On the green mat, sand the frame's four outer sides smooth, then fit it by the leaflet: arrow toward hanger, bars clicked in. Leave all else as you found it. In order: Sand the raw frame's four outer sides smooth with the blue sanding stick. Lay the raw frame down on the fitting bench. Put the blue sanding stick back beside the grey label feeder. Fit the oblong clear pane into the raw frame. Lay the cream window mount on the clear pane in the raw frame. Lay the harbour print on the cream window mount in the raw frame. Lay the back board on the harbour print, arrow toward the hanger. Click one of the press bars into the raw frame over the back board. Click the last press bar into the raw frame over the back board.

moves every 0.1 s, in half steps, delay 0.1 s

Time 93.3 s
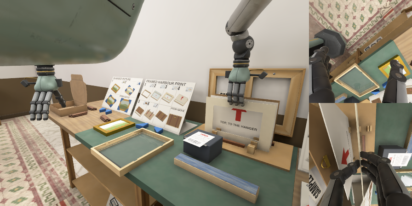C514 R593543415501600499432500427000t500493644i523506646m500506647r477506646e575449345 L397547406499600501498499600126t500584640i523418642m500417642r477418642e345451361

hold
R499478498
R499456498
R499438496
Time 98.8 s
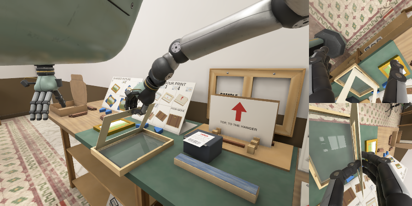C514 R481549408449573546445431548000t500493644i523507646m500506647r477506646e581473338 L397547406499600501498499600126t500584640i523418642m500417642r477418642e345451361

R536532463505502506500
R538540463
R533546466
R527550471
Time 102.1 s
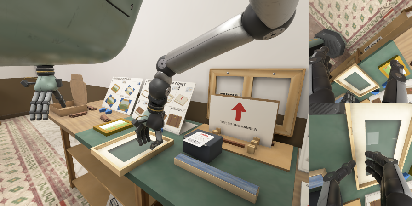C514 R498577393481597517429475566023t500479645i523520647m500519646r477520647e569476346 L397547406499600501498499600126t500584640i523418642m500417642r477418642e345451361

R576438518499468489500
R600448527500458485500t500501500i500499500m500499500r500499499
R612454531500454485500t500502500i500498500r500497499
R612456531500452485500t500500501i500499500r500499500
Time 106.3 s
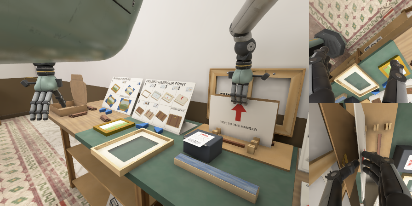C514 R602544424511599512432516429007t500487645i523511647m500512647r477511647e575452345 L397547406499600501498498600126t500584640i523418642m500417642r477418642e345451361

Rt500504500i500495500m500495500r500495500
Rt500501500i500498500m500497500r500498500
Rt500511494i500495497m500495497r500494497
Rt500523487i500489494m500489494r500488494
Rt500530480i500484492m500485492r500484491
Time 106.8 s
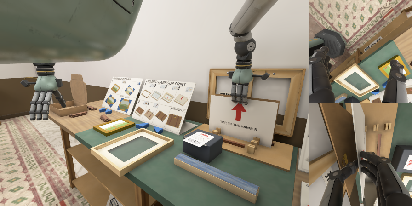C514 R602544424511599512432516429000t500491644i523507646m500507646r477506647e575452345 L397547406499600501498498600126t500584640i523418642m500417642r477418642e345451361

hold
R499498496500500500500i500484492m500485492r500484491
Rr500484492
R499486496m500485493
R501466496
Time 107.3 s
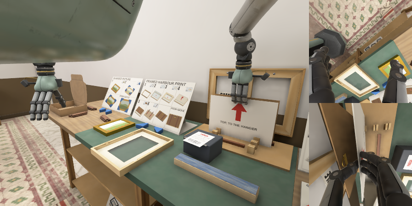C514 R602544423511599512432516429000t500492644i523506646m500506646r477506646e575452345 L397547406499600501498498600126t500584640i523418642m500417642r477418642e345451361

R498446493497500503500
R493434488492500506500
R485422487493504510500
R477414487493508510500
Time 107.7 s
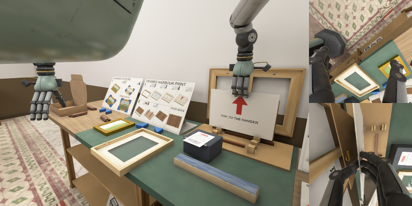C514 R602534423508599509431512428000t500493643i523506646m500506646r477506646e573447346 L397547406498600501498498600126t500584640i523418642m500417642r477418642e345451361

R469404485495514511500t500526483m500484492r500483492e470452510
R459394482497518512500e483432495
R455388474497520512500e487424486
R452388471497520512500e485422481
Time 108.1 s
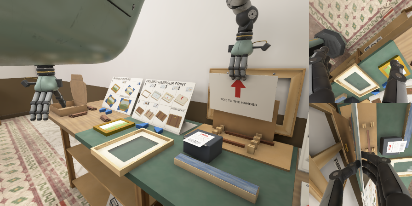C514 R595513421500600505424503435000t500493643i523506646m500506646r477506646e569435346 L397547406499600501498499600126t500584640i523418642m500417642r477418642e345451361

R446392472497520512500e480422477
R438396471497522512500e476424474
R424402469498524514500e481426472
R408416467497524516500e490436464
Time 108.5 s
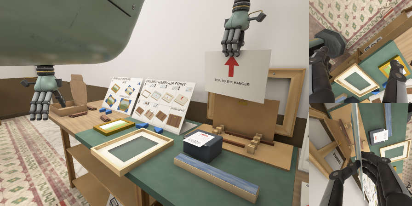C514 R583489416493600504415496448000t500493643i523506646m500506646r477506646e567416339 L397547406499600501498499600126t500584640i523418642m500417642r477418642e345451361

R393434467497524516500e499450462
R380458467496524513500e508468467
R375478470496524513500e514482473
R375492472498522514500e517498484
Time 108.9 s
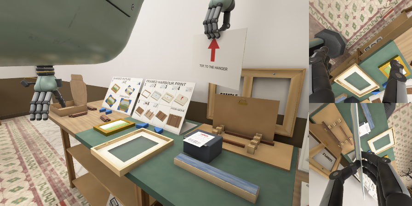C514 R560474409483599505407486465000t500493643i523506646m500506646r477506646e568404329 L397547406499600501498499600126t500584640i523418642m500417642r477418642e345451361

R378498477498520514500e516512494
R382498482498520514500t500526484i500483492r500482491e510518507
R387498486498520514500e504518516
R389498488499522512500
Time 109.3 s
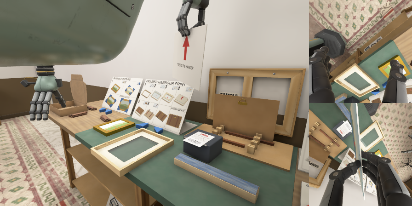C514 R533473405476597506405477480000t500493643i523506646m500506646r477506646e572405327 L397547406499600501498499600126t500584640i523418642m500417642r477418642e345451361

R394504492499522512500
R399514496498522514500
R411532499497524516500
R424556503497524516500
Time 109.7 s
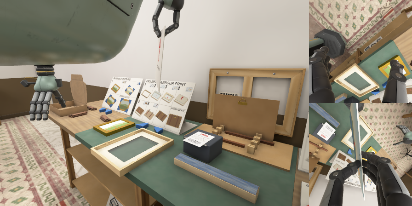C514 R509475404469595510405469496000t500493643i523506646m500506646r477506646e571410332 L397547406499600501498498600126t500584640i523418642m500417642r477418642e345451361

R444576507497524516500
R462592510498524514500
R478602510498524514500
R485610510498522514500
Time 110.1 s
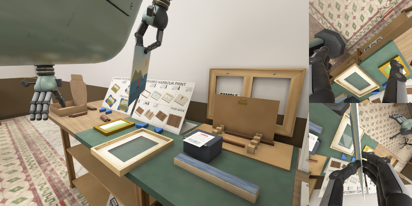C514 R495491406461591514410459514000t500493643i523506646m500506646r477506646e573423339 L397547406499600501498499600126t500584640i523418642m500417642r477418642e345451361

R487610509500520513500e511578518
R486610506501520511500e508576515
R485604502499520510500e505570512
R484594499499518510500e499564510
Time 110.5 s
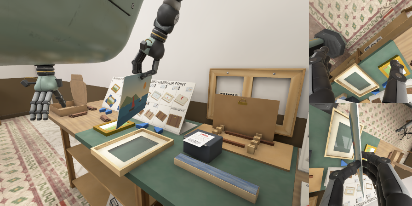C514 R491515409456587520417452528000t500493643i523506646m500506646r477506646e576440343 L397547406499600501498498600126t500584640i523418642m500417642r477418642e345451361

R486574498500514508500
R490548497500510506500t500525485i500482490r500482490
R495526496501506504500
R499510496
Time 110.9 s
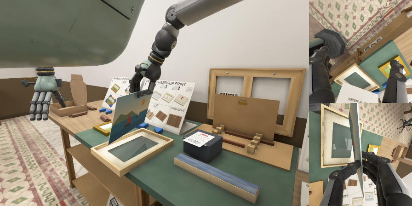C514 R487532409453585524424447538000t500493643i523506646m500506646r477506646e576451344 L397547406499600501498498600126t500584640i523418642m500417642r477418642e345452361

hold
hold
R503498497
hold
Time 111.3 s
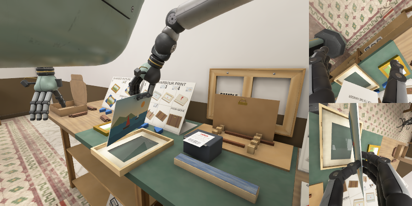C514 R487534409452585524425447538000t500493643i523506646m500506646r477506646e576453344 L397547406499600501498498600126t500584640i523418642m500417642r477418642e345452361

R503498497
R505496497
hold
hold
hold
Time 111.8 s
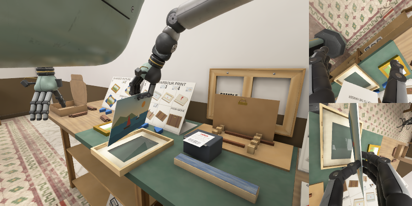C514 R487534409452585524425447538000t500493643i523506646m500506646r477506646e576453344 L397547406499600501498499600126t500584640i523418642m500417642r477418642e345452361

R496518499
R492540500502502501500
R490552499503502503500
R487548500505504506500
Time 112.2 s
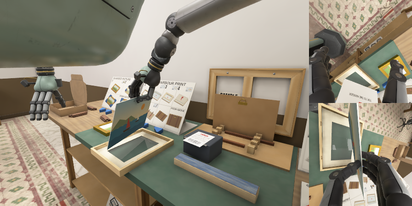C514 R486538410453584525425447539000t500493643i523506646m500506646r477506646e575455345 L397547406499600501498498600126t500584640i523418642m500417642r477418642e345452361

R486532498506512508500
R484514497508518509500e504524495
R482504499509522511500
R480504498509522513500
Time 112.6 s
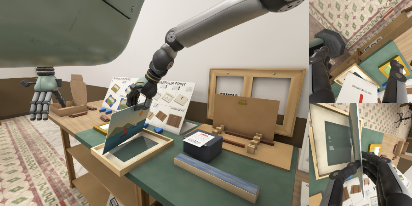C514 R483546410451581532431441542000t500493643i523506646m500506646r477506646e576463344 L397547406499600501498499600126t500584640i523418642m500417642r477418642e345451361

R481506501509522513500
R484508499509522511500
R497514489510516509500
R514520475508510509500
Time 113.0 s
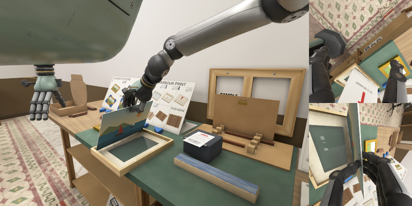C514 R478548411451574546444433548000t500493643i523506646m500506646r477506646e577470342 L397547406499600501498499600126t500584640i523418642m500417642r477418642e345451361

R531526465507506506500
R541532460505502506500t500524486e534520462
R541538460
R536544463
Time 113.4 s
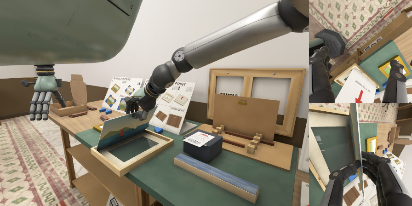C514 R483553405449569551450428548000t500493643i523506646m500506646r477506646e583475335 L397547406499600501498498600126t500584640i523418642m500417642r477418642e345451361

R532552468
R529556473
R526556476
R521558479t500526484m500486493e500524487
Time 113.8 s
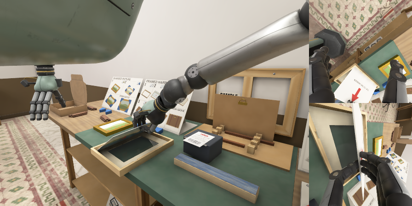C514 R490564398449569551450427547000t500492644i523505646m500506646r477506646e588481328 L397547406499600502498498600126t500584640i523418642m500417642r477418642e345451361

R516556482e493524494
R512550487e493524496
R509542490
R507534492499500498500t500523488i500488495m500490496r500487494
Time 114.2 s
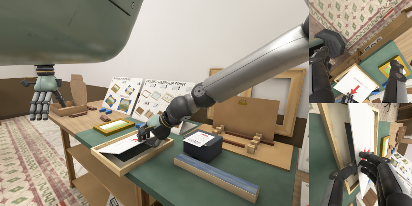C514 R494577395448569551450427547000t500490645i523505645m500505645r477505646e588487325 L397547406499600501498499600126t500584640i523418642m500417642r477418642e345451361

R509520490494500492500t500509496i500496498m500497498r500495498
R509510490487500486500t500501499i500501500m500501500r500501500
R504502495481500480500t500501499
R498498499478500477500m500501500
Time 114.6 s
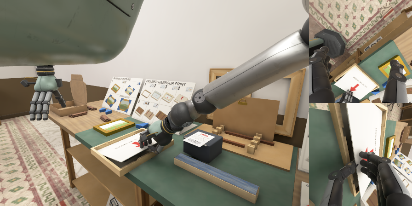C514 R496582393451572549447431550002t500486646i523506645m500506645r477506646e587488325 L397547406499600502498498600126t500584640i523418642m500417642r477418642e345451361

R495496503476500476500t500503498i500501500r500501500
R495498503476500476500t500502498i500502500m500502500r500502500e450468563
R496498501478500477500t500500497i500507500m500507500r500508500
R498500499480500477500t500497497i500512500m500512500r500512500
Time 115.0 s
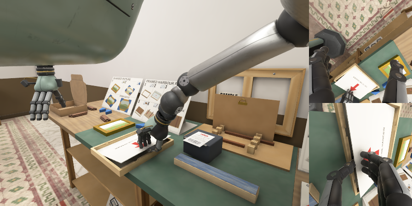C514 R496582393464586536438449559009t500482647i523509646m500509646r477509646e580482336 L397547406499600501498498600126t500584640i523418642m500417642r477418642e345451361

R500500500481500480500t500496497i500512500m500512500r500512500
R501500498482500482500i500510501m500508501r500506501
R504498495486500485500t500497499i500502501m500501501r500501501
R507498492489500488500t500500501i500498501
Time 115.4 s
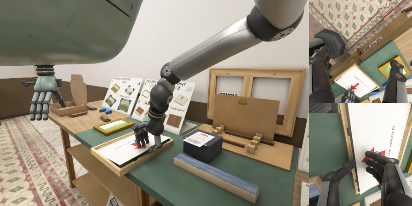C514 R496582394478595523432468566024t500479644i523521646m500521646r477521646e570478345 L397547406499600501498499600126t500584640i523418642m500417642r477418642e345451361

Rr500498500
hold
Rm500499500
hold
